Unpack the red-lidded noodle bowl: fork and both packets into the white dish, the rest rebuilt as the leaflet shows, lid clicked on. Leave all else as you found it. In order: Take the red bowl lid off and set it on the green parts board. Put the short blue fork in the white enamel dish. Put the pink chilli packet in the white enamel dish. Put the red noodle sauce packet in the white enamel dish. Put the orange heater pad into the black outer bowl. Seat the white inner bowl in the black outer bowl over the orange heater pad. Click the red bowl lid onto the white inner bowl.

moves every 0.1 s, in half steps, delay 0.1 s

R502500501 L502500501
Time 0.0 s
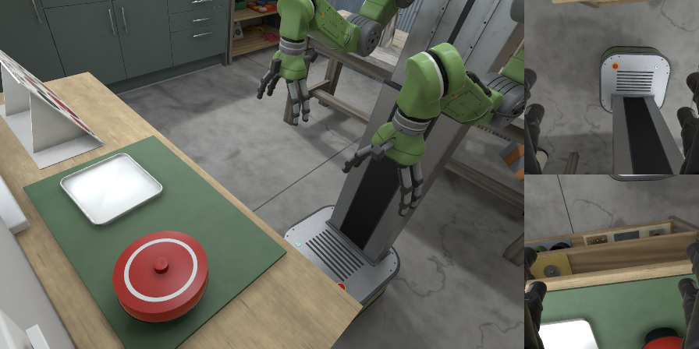C542 R522611439500600500561500421126t518426647i518574647m482574647r482426647e575576487 L571613371500600500439500579126t518574647i518426647m482426647r482574647e634576406

Rt500498499i500503499m500503499r500497499
Rt500490495i500510495m500510495r500490495
Rt500481488i500520489m500520489r500480489
Rt500477483i500524484m500524484r500476484
Rt500482485i500519486m500519486r500481486
Rt500491491i500511491m500511491r500489491
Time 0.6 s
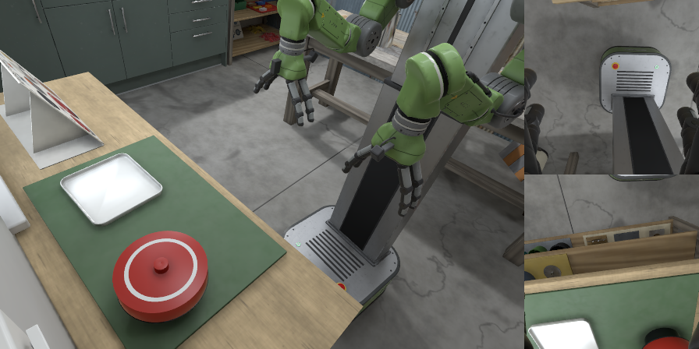C542 R522611439500600500561500421126t518404633i518595635m482595635r482405635e575576487 L571614371500600500439500579126t518574647i518426647m482426647r482574647e634576406

Rt500497497
hold
Rt500501500i500499500m500499500r500501500 Lt500499500i500501500m500501500r500499500
R498500503503492502500t500507505i500493504m500493504r500507504 Lt500494500i500506500m500506500r500494500
R495504506508482506500t500512510i500487508m500487508r500513508 Lt500488500i500512500m500512500r500488500
R492508511513466512500t500513511i500487508m500487508r500513508e502506504 Lt500489500i500512500m500512500r500488500
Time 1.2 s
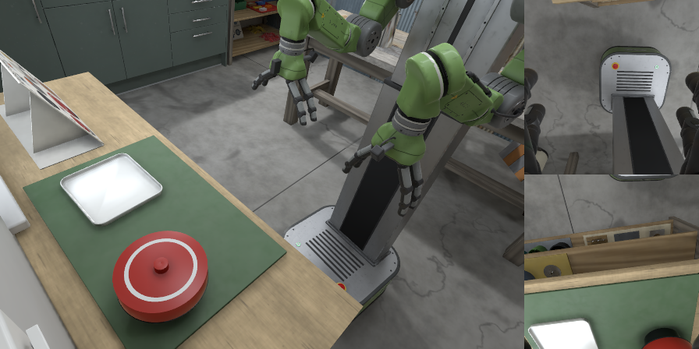C542 R521611440500600501563501422126t518401628i518598631m482598631r482402631e575576487 L571614371500600500439500579126t518572647i518428647m482428647r482572647e634576406

R488510516518452516500t500511508i500488508m500488508r500512508 Lt500491500i500511500m500511500r500489500
R482510517521444518500t500509507i500495504m500495504r500505504 Lt500494500i500511500m500511500r500489500
R478510516523440519500t500503502i500496503m500496503r500504503 Lt500495500i500511500m500511500r500489500
R476512512523438519500t500503502i500496502m500496502r500504502 Lt500495500i500511500m500511500r500489500
R476510505523438519500i500493503m500493503r500507503 Lt500493500i500511500m500511500r500489500
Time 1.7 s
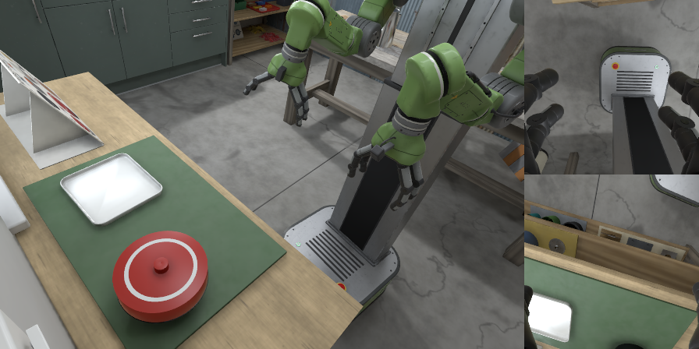C542 R517613443483598513588521457126t518417642i518584640m482584640r482416640e577577489 L571614371500600500439500579094t518557647i518447647m482447647r482553647e634576406

R477506498522438521500t500511504i500481507m500481507r500519507 Lt500492500i500511500m500511500r500489500
R477506491523438522500t500501500i500499501m500499501r500501501 Lt500491500i500512500m500512500r500488500
R478504483523438522500t500510504i500486505m500486505r500514505 L496496499500492500500t500491500i500512500m500512500r500488500
R478502476522438521500t500495499i500509497m500509497r500491497 L486494495500480500500t500491500i500512500m500512500r500488500
R480502470522438521500 L476490489500464500500t500492500i500506500m500506500r500494500
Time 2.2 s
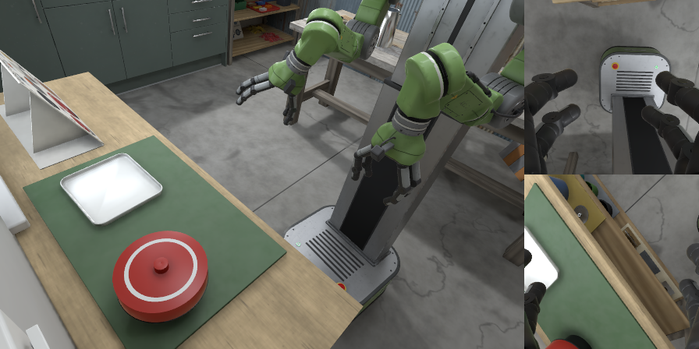C542 R510615442457589516590541516126t518424644i518573646m482573646r482427646e578581493 L570613371500600500437500578065t518545647i518464647m482464647r482536647e634576406

R482502464522438521500 L465486484500448500500t500489500i500506500m500506500r500494500
R487502458521438523500 L456482482500438500500t500488500i500504500m500504500r500496500
R490502453521438523500 L452482481500434500500t500499499i500504499m500504499r500496499
R495504446519438524500e496552512 L453482480499432502500t500492498i500515496m500515496r500485496e472490487
R500502443519438524500 L453484480499434502500t500496500i500501500m500501500r500499500
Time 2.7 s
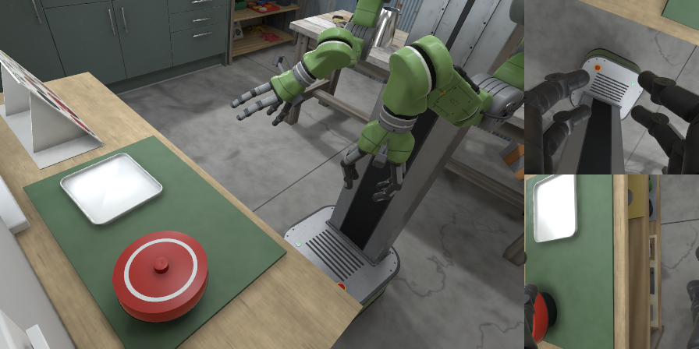C542 R505616432435576501557547568126t518419643i518581643m482581643r482419643e579584498 L561610367501600500409501541041t518530647i518473647m482473647r482527647e624575401

R505502439518438526500 L453486480500432500500t500492499i500507498m500507498r500493498
R512504437518440526500 L451486479499432502500t500499501i500494502m500494502r500506502
R518506432517440528500 L453490480499432502500
R525506429517438528500 L453492483499434502500
R534506428516438529500 L453496483499432502500
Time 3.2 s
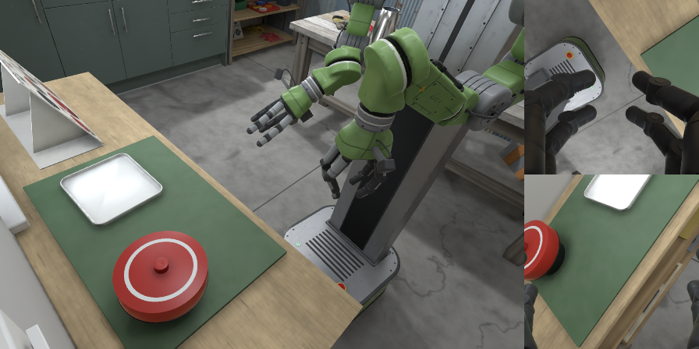C542 R506616414425562475501539592126t518419643i518581643m482581643r482419643e578592502 L548607361501600500402501481033t518526647i518477646m482477646r482523646e611572394

R541506428513438530500 L454498481499432502500
R552510427512438531500 L453498480499432502500
R560512425512438531500 L452500481499432502500e457492481
R564510428509440532500e497498508 L454502481499434502500e462490481
R562510436505442531500e497500508 L456502482499438502500e463488483
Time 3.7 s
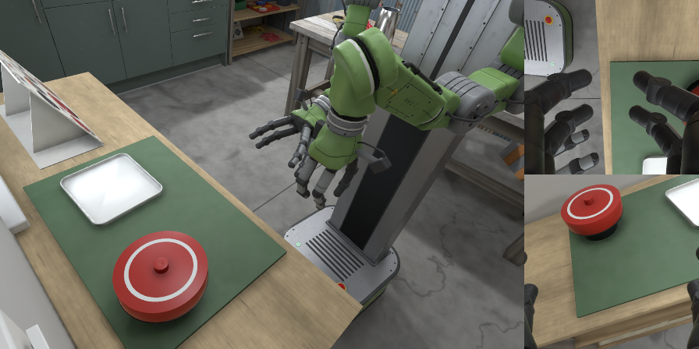C542 R518618394433547442444518580126t518419643i518581643m482581643r482419643e576593505 L535607356501600500431501428035t518526647i518475647m482475647r482525647e599571388

R556510452504452525500e500502507 L466502485499446502500e471492486
R545506463503462520500e499502502 L476500489498460503500e480492490
R529502477502476511500 L486500495498476503500
L496500499499490502500
R503502500500498500500
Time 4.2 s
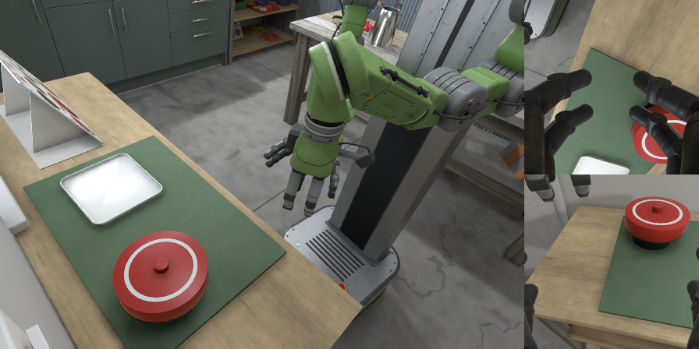C542 R530620381450538422416500554126t518419643i518581643m482581643r482419643e575594506 L526607352500600500466500406035t518526647i518475647m482475647r482525647e592568385

hold
R502500501
hold
hold
L504498501
hold
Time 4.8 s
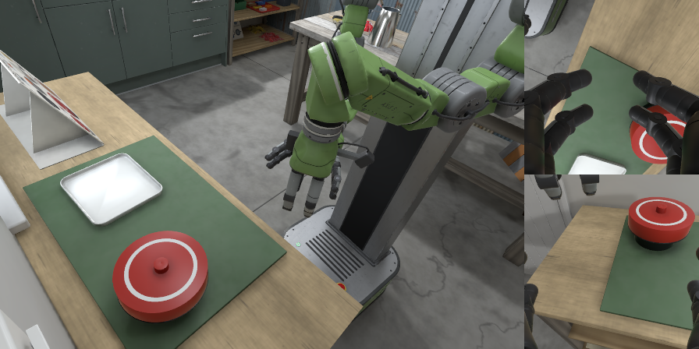C542 R531620381451538421415500553126t518419643i518581643m482581643r482419643e575594506 L526607352500600500467500406035t518526647i518475647m482475647r482525647e592568385

hold
L502498501
B503498501
B510492503
B521484507
B531476511
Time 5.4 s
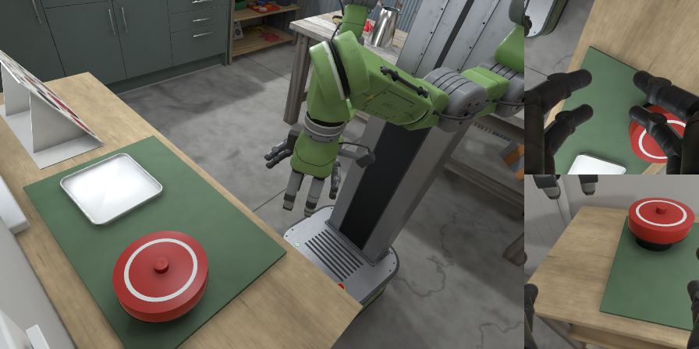C542 R530620380451537421415500553126t518419643i518581643m482581643r482419643e573594506 L526607352500600500467500406035t518526647i518475647m482475647r482525647e590568385

B540469514
B547464515
B551461517
B553460517
B552461517
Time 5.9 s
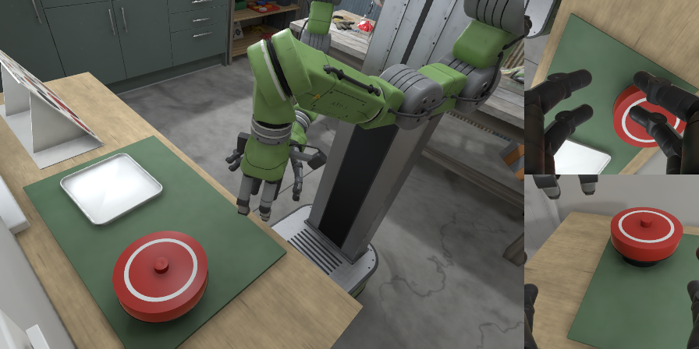C542 R506620376455538419413500549126t518419643i518581643m482581643r482419643e544594503 L504607347500600500472500404035t518526647i518475647m482475647r482525647e567568383

B549463516
B543467515
B537472513
B528479510
B517487506
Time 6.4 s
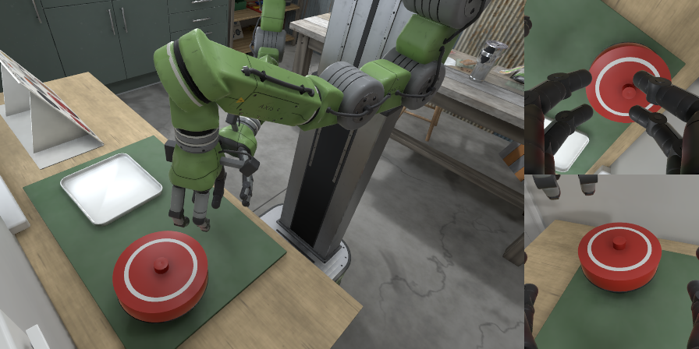C542 R480620369460538417410500543126t518419643i518581643m482581643r482419643e511594498 L479608340501600500477500403035t518526647i518475647m482475647r482525647e542568380

hold
hold
R510496501
hold
hold
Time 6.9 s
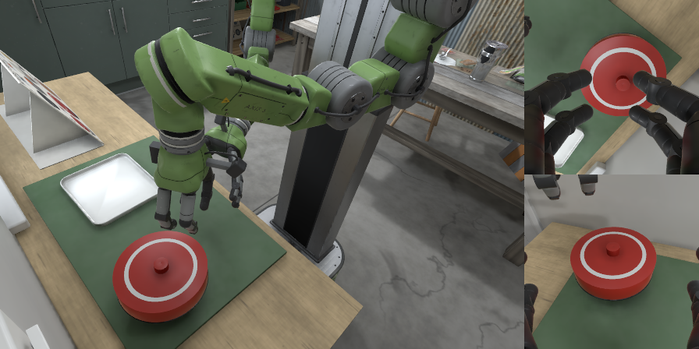C542 R477620368461537416409500542126t518419643i518581643m482581643r482419643e505593497 L477607339500600500478500402035t518526647i518475647m482475647r482525647e537568379

hold
hold
hold
hold
hold
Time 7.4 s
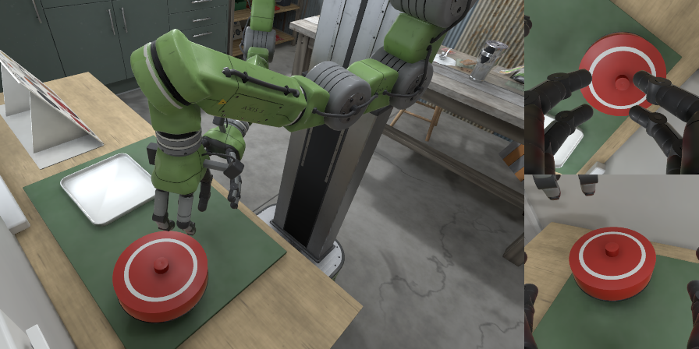C542 R476620367461538416409500543126t518419643i518581643m482581643r482419643e506594497 L475608338500600500478500402035t518526647i518475647m482475647r482525647e537568379

hold
R500506500 L500504500
R500518500e501518499 L500518500e499518499
R501534501e500534500 L501536501e500536500
R501548501e500544500 L503550503e500548500
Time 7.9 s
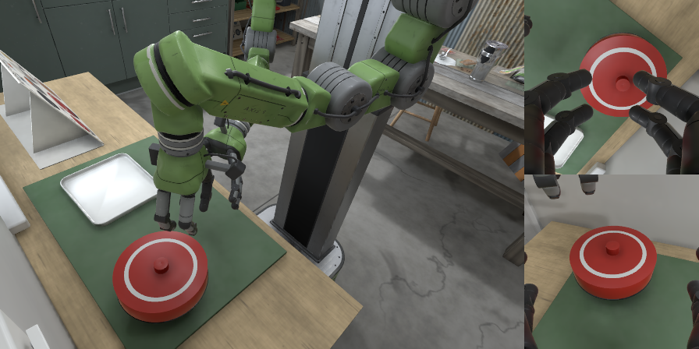C542 R476622367461538416409500542126t518419643i518581643m482581643r482419643e506595497 L476609338500600500478500402035t518526647i518475647m482475647r482525647e537569379

R501548501e500546500 L501548501e500548500
R501546501e500546500 L503546500e499546499
R501538501e500544500 L503538500e499540499
R501524501e500534500 L501522501e499528499
L501506501
